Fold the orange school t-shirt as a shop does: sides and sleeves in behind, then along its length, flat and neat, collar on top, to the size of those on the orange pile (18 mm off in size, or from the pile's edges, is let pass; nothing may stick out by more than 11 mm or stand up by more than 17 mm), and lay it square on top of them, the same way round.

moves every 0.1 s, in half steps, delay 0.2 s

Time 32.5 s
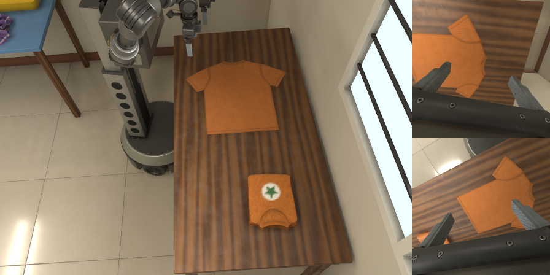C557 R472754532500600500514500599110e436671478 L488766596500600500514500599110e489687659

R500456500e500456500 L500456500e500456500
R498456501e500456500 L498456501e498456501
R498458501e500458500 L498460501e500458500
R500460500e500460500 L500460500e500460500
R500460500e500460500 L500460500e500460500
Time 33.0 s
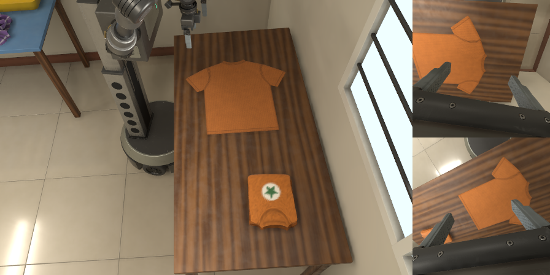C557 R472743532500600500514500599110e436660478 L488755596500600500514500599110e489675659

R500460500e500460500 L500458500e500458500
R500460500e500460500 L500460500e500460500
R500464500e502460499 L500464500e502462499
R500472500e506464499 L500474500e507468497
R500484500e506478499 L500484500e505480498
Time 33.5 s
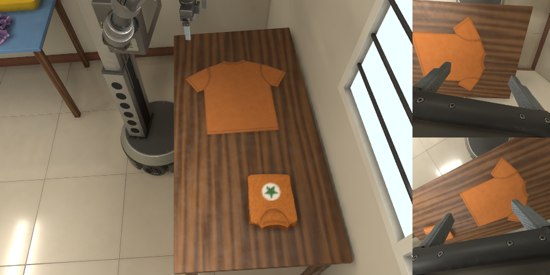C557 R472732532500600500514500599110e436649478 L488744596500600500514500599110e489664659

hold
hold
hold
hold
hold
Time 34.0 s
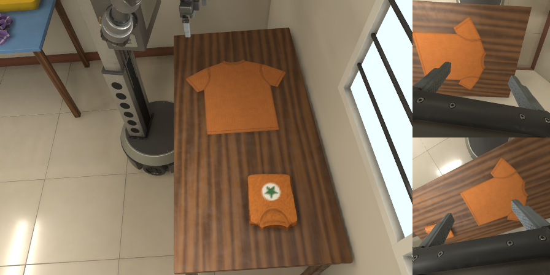C557 R473729532500600500514500599110e437644478 L488742596500600500514500599110e490660658

B500500497
R500500500 L500500500 B500500484
B500500466
B500500455
R497500493 L497498493 B500500456
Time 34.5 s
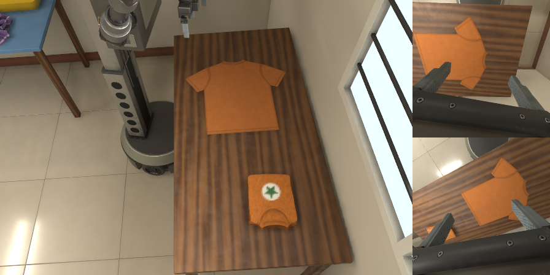C557 R471729530500600500517500598110e435644477 L489742594500600500517500599110e491660657

B500500469
B500500487
R502498510 L501500508 B500500498
B500500499
L502500505 B500500497
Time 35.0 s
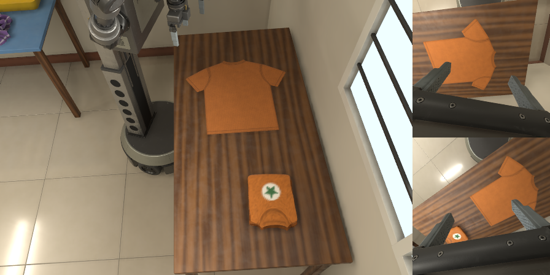C557 R463729519500600500528500596110e421644472 L488741581500600500528500596110e499660643

B500500495
B500500493
R498500495 B500500491
B500500490
L502500504 B500500489
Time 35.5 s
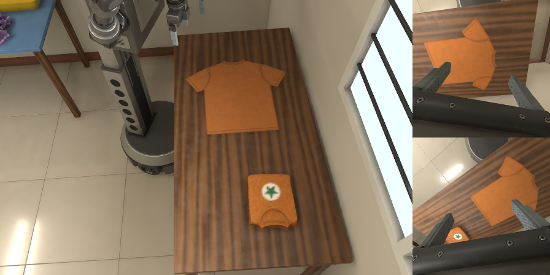C557 R463729519500600500530500595110e420644472 L488741581500600500529500596110e500660642

B500500488
B500500486
B500500485
B500500485
B500500484
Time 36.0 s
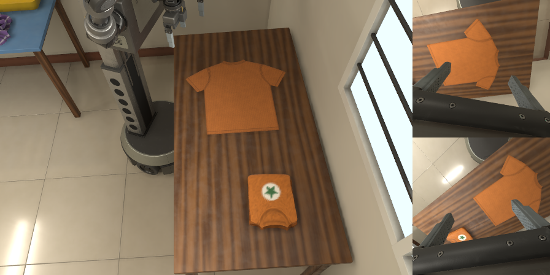C557 R460729517500600500534500594110e415644471 L488741577500600500534500594110e502660638

B500500483
B500500483
B500500483
B500500483
B500500482
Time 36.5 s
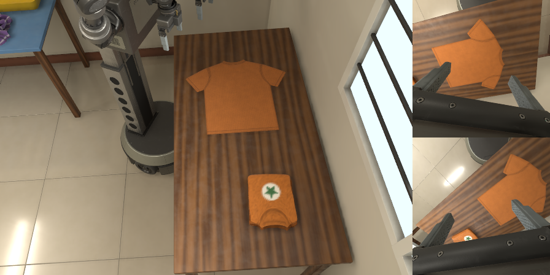C557 R455729512500600500540500592110e408644470 L488741571500600500540500592110e505660631

B500500482
B500500483
B500500483
B500500483
B500500484
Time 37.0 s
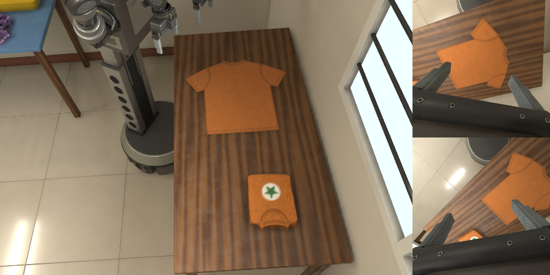C557 R450729508500600500546500589110e400644469 L486741564500600500546500589110e508660623

B500500485
B500500485
B500500486
B500500488
B500500489
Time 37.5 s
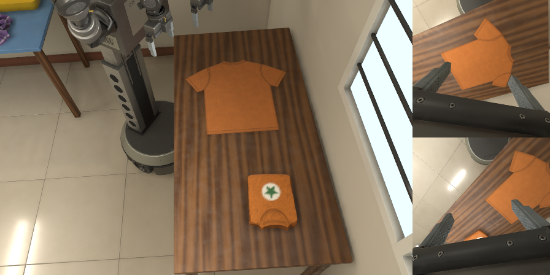C557 R446729505500600500551500586110e393644469 L485741559500600500550500586110e510660616

B500500490
B500500491
B500500492
B500500494
B500500495
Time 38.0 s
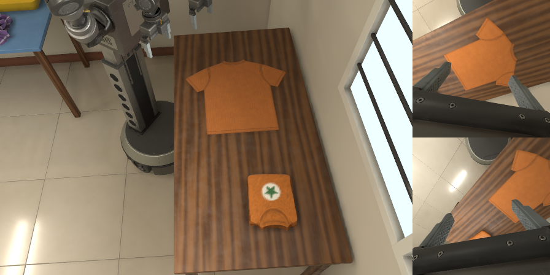C557 R442729503500600500554500584110e388644469 L484741555500600500554500584110e511660611

hold
B500500498
hold
hold
hold
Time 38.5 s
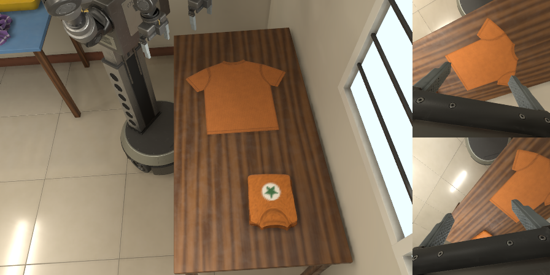C557 R441729502500600500556500583110e386644469 L483741554500600500555500583110e512660609

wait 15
B495500500
B482500500
B466500500
B454500500
B452500499
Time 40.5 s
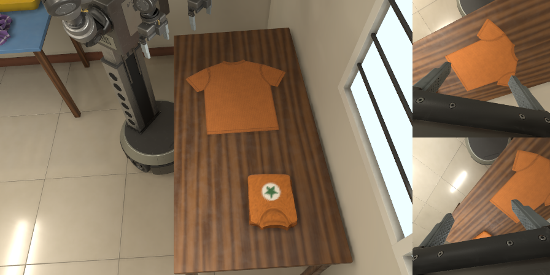C557 R440730503499600500556500583110e384644470 L482742555499600500555500583110e509660611

B456500499
B467500500
B483500500
B496500495
B501500484
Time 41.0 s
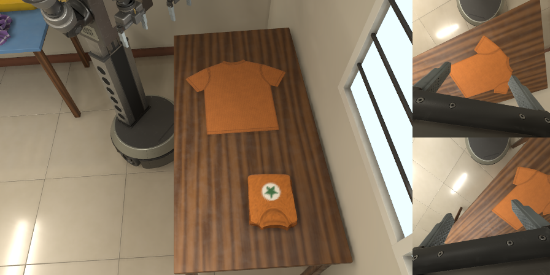C557 R417728518501600499556500583110e364644483 L459740570501600499555500583110e490659623

B501500470
B500500457
R486496502 B500500446
L491498500 B500500438
L500500496 B500500432
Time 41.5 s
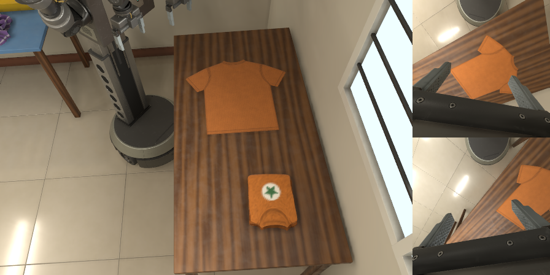C557 R413729513500600500562500578110e354644484 L459742561500600500562500579110e491660614

R505502496 B500500427
B500500424
B500500425
B500500430
B500500436
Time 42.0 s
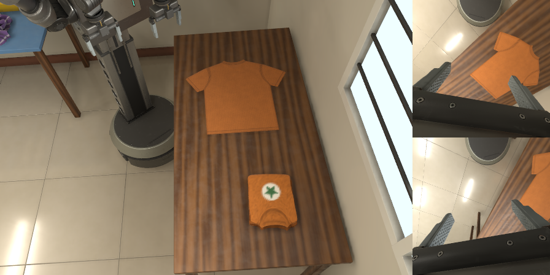C557 R388729505500600500580500559110e324644492 L445742539500600500580500560110e490660582

B500500444
R505500502 B500500455
B500500467
B500500480
R503500501 B501500492
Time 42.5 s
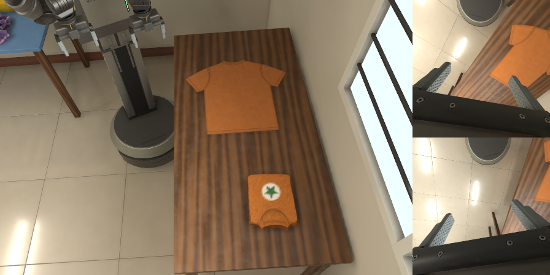C557 R366729503500600500591500541110e301644505 L430741525500600500591500541110e483659555

L503500503 B506500499
B515500501
L505502496 B526500501
B536500500
B545500500
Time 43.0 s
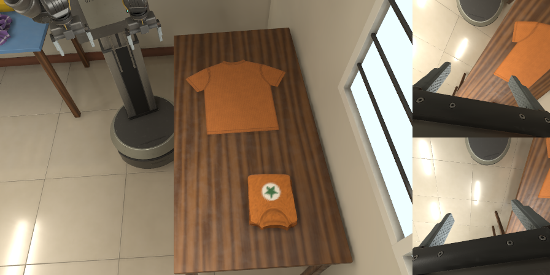C557 R363729502500600499593500536110e299644505 L427741520500600499593500536110e482660548

B553500500
B558500500
B562500500
B565500500
B568500500
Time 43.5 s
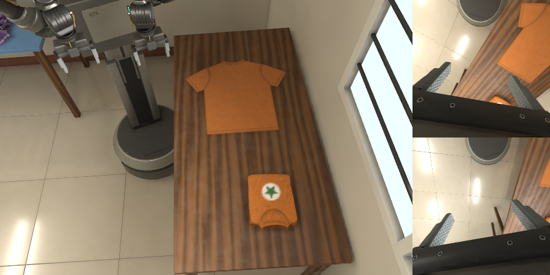C557 R372729477500600500593500536110e308644482 L436741496500600500593500536110e491660525

B568500500
B566500500
B562500500
B556500500
B549500500
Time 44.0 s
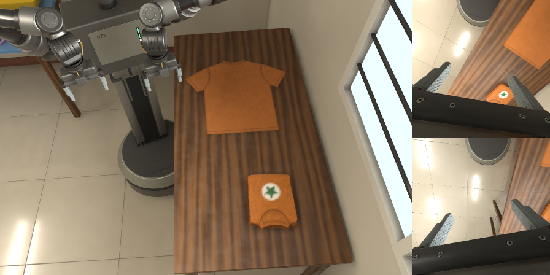C557 R384729447500600500593500536110e321644448 L448741465500600500593500536110e505660491

B542500500
B532500500
B522500499
B512500499
B504500503
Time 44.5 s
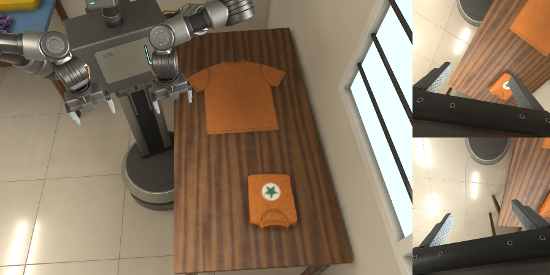C557 R395729420500600500593500536110e330644425 L459742438500600500593500536110e514660468

B500500514
B499500528
B500500542
R508500499 B500500555
L506502499 B500500564
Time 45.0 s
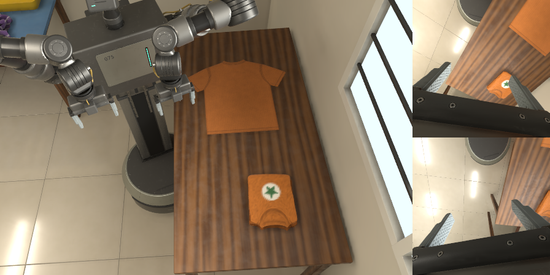C557 R399729418500600500592500540110e335644419 L462741438500600500592500540110e517660469

R504500500 B500500569
L500498504 B500500573
B500500573
B500500569
B500500562
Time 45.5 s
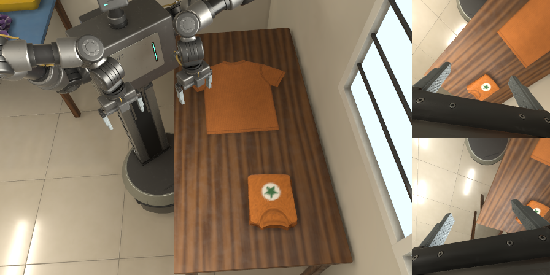C557 R423729419500600500580500561110e360644406 L480741455500600500579500561110e524660498

B500500554
L497500499 B500500543
B500500529
B500500514
R495500498 L496500495
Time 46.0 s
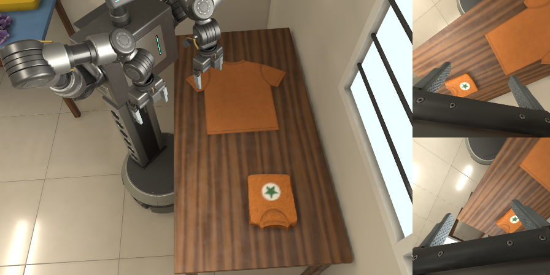C557 R444729426500600500564500577110e385644399 L491741473500600500564500577110e525660525

L498500495
hold
hold
hold
hold
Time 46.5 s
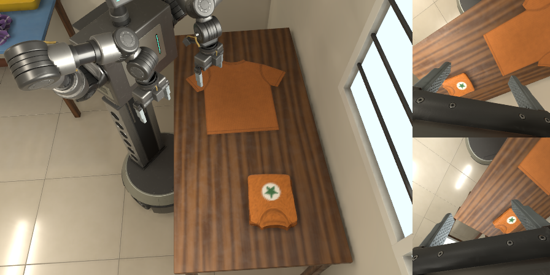C557 R445729427500600500562500578110e388644398 L491741475500600500562500578110e524660528

hold
hold
hold
B500500504
B500500513
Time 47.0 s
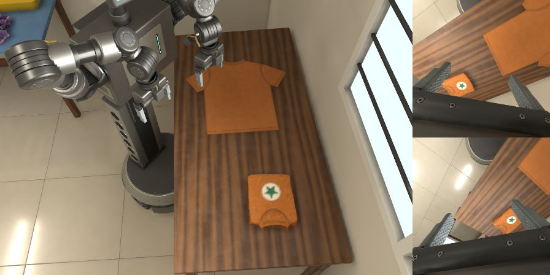C557 R445729427500600500562500578110e388644398 L492741475500600500562500578110e525660528

B500500526
B500500538
B500500549
R503500503 L502500504 B500500558
L502500504 B500500565
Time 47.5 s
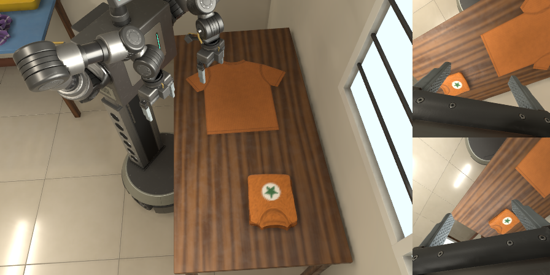C557 R451729430500600500557500582110e396644397 L494741481500600500557500582110e523660536

B500500571
R499498503 B500500575
B500500577
B500500577
B500500575
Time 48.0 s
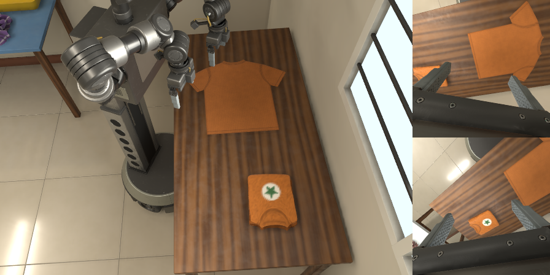C557 R471729445500600500535500594110e425644399 L500741505500600500534500594110e514660565

R500500500 B500500571
B500500565
B500500556
B500500547
B500500537
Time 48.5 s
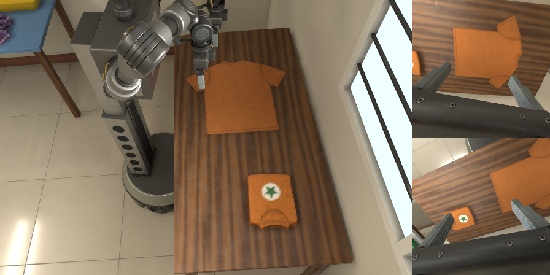C557 R487729466500600500508500600110e455644410 L499741532500600500508500600110e496660594

R498500496 B500500526
B500500513
R498500496 L500500496
hold
hold
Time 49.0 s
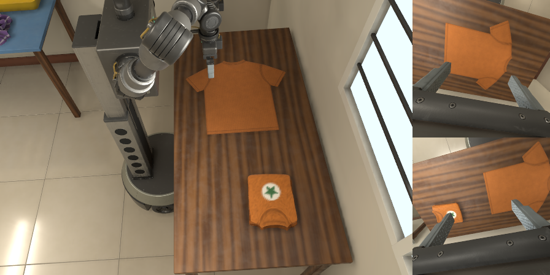C557 R492729477500600500495500600110e468644417 L495741544500600500495500600110e485660605

hold
hold
R501502502
R504510500500506500500 L503508503500494500500
R509518500500514500495 L506516504500486500495
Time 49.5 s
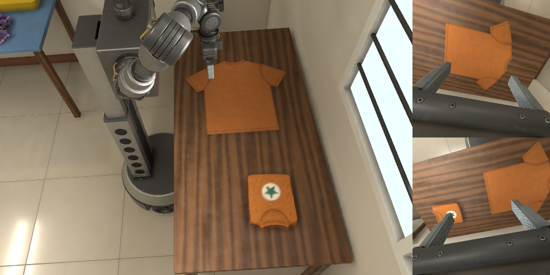C557 R492729476500600500495500600110e468644417 L496741543500600500495500600110e486660604

R512524501500516500500 L509522505500482500500
R514528502500518500493 L510524507500482500493
R514530502500520500500 L509524509500482500500
R512530503500520500497 L509526509500480500497
R512532503500520500500 L506528508500478500500
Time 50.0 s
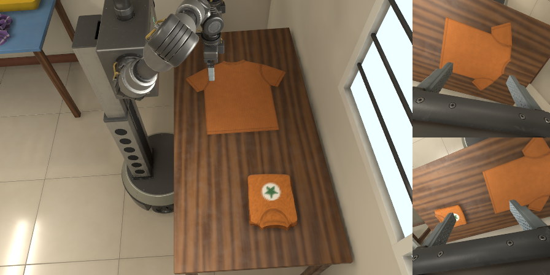C557 R494733476500600500505500600103e472646418 L497745544500600500485500599103e488663605

R512534503499522498500 L506528508500478500500
R512536503499524498500 L509530509500478500500
R512536503502524499495e524514509 L507532510500476500495
R512538503502526499500e524516509 L505534511500474500500
R512540503500526500500e527520512 L507534510499472498500
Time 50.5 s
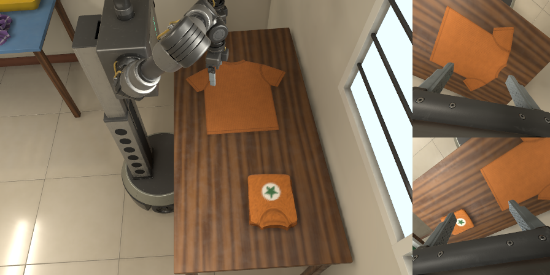C557 R498743477500600499527501596100e479650420 L499753546500600500464500593100e492668606

R512544503500528500500e530522513 L505536511499472498500
R513544505501528497495 L505538511500472500495
R511546504501530497500 L503540512500470500500
R511546504501530497500 L503542512500468500500
R511548504501530497500 L501542513500470500500
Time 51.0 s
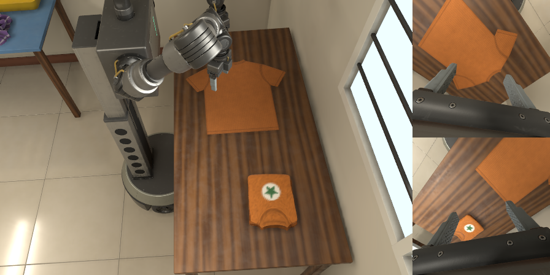C557 R501755478501600500550500587090e487655424 L501763549500600500442500581090e496675608

R509550505502532499495 L499542513500468500495
R507550506502534499500 L498544514500466500500e511526504
R507550506501534497500 L498546514499466498500
R504552505501534497500 L497546512499466498500
R504552505501534497495e528532523 L495546513500466500495
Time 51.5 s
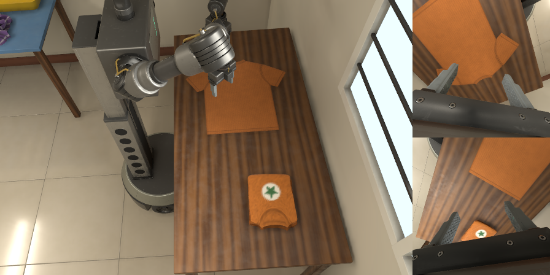C557 R504768480502600500573498568085e496664427 L501775553500600500420500560085e499683610

R504552505501534497500 L493546514500466500500
R502552505503536497500 L491546515499464498500
R501554506503536497500 L490546513499464498500
R498554505503536497495 L489548514500464500495
R498552505503536497500 L489548514500464500500
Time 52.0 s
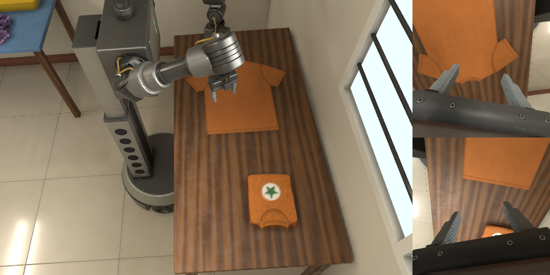C557 R505782481505600500591496541080e504673433 L500787556501600500405501531080e502693612

R498554505503536497500 L486548513501464497500
R496554506502536495500e527558516 L484548514501464497500
R494552507502536495495e527562512 L484548514499464498495
R494550505504536494500e522556514 L483546512499464498500
R494550505504536494500e518550520 L482546513499464498500
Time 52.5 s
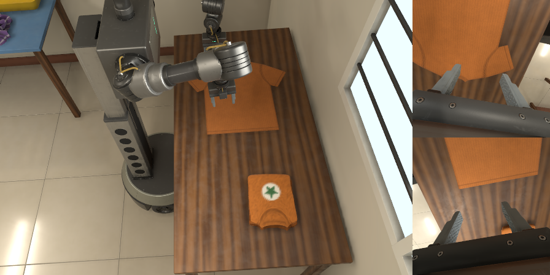C557 R505797483508600500599492507075e511687438 L496800560502600500400502497075e505704613

R492550506505536496500e515548524 L482544513499464498500
R492550506506536495495e513556520 L479544512498462496495
R492548506506536493500e514558516 L479544512498464496500
R489546505506536493500e511556519 L478544510498466496500
R489544505506534493500e509562516 L476542511499464498500
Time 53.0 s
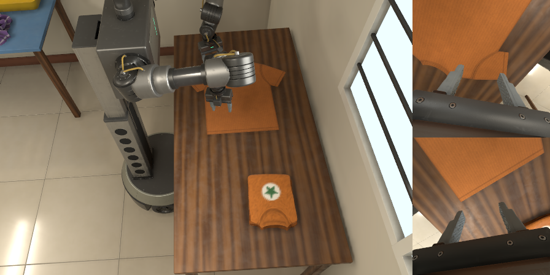C557 R503811484513599501596488473065e516702443 L492813563504600500407504464065e506716614

R489544505506534495495e507568506 L474540511497464499495
R486542504506534495500e507560515 L476538511497466497500
R486540504506532493500e503550525 L475538509498468496500
R487538506507532492500e499546527 L475536509498468496500
R486538504507532492495e499556518 L474536510498468496495
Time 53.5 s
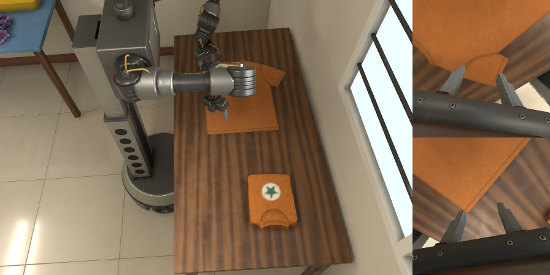C557 R500823485519598501581485443060e518718446 L486824566506600500424504435060e506727615

R486536504507530492500 L475534507498468496500
R486534504508530494500 L475532507498470496500
R486532502508528494500 L475530507497470497500
R486530502507528492495 L475530507497472497495
R486528504507528492500 L476528506498472496500e499530487
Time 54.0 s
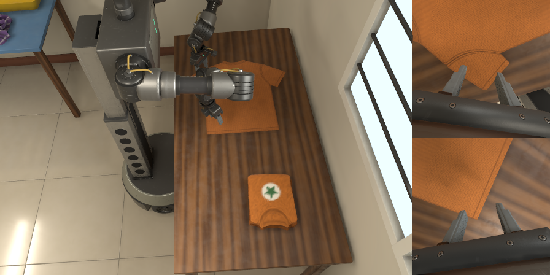C557 R497833487525597501560485421055e518732452 L479834568509600501447505416055e505738613

R486526504507526492500 L476526504498472495500
R487526501508524494500 L477524504496474495500
R486524502510524493495 L476524504497476497495
R486522502508522494500 L476520506498478496500
R487520501507522492500 L476520504498478496500
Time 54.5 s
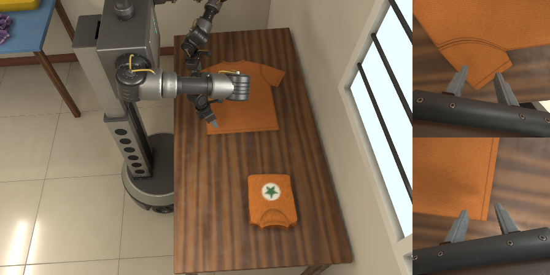C557 R493841487532595502538489408050e516742459 L472841570512599500471504404050e503748612

R489518500507520492500 L478518501497478497500
R487518501508518494495 L481518502497478497495
R488516503506518495500 L480516505497482497500
R489516500506518495500e485514544 L482514504498484496500
R490514502506516495500e485512544 L483514501498484496500
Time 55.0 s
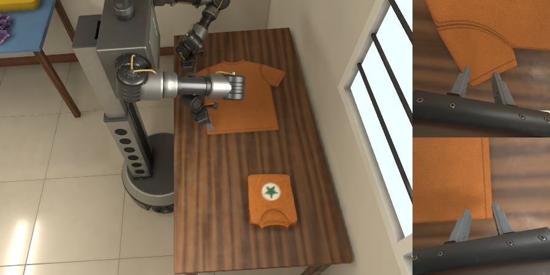C557 R490846488538592502518495402040e512750467 L466847571515599501492502400040e501756609

R492510501506514495500 L485512500497484497500
R496506500
R499502498502502499497 L498502501500498500497
R499500498500500500497 L500500500500500500497
R500500500
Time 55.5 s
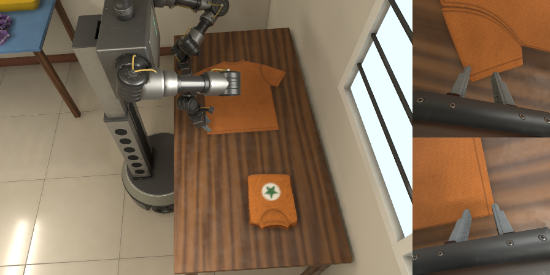C557 R488849488542591502505500400040e509754475 L462850572517598500505499400040e500761606

hold
hold
hold
R500508500 L500508500
R502514499 L503514501
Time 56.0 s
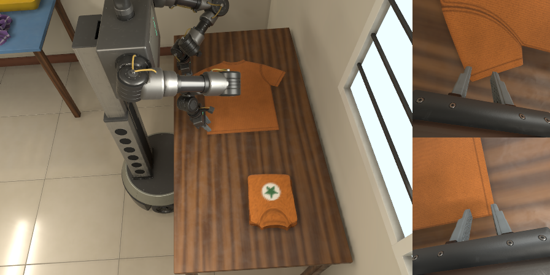C557 R488849488542591502505500400037e509754475 L462850572517598500505499400037e500761606

R502516499 L501516502
R501516502 L501516502e480514524
R500516500 L501516502e477516528
R500514500 L501514502500500500500e475518531
R500512500 L503512501e475516527
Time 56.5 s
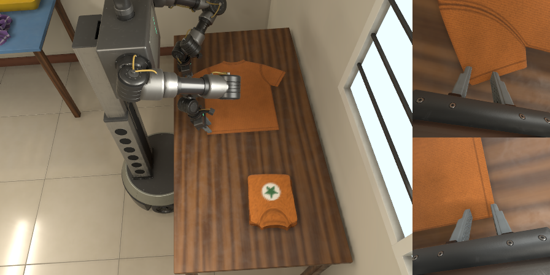C557 R488853489542591502505500400037e509756472 L463854572517598501505500400037e497764611

R500512500 L502510499500500500500e478518525
R500510500 L500510500e479516522
R500508500 L500508500e480514520
Le485512511
L501508502
